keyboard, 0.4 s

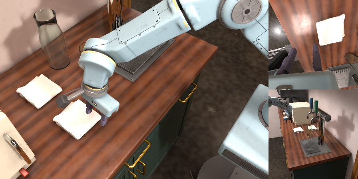R -125 609 411, -22 97 -13, -76 -9 64, 46. Base. Camera 1652, 0 78 63, 100 0 0

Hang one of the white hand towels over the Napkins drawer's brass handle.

> a44 f65 w23
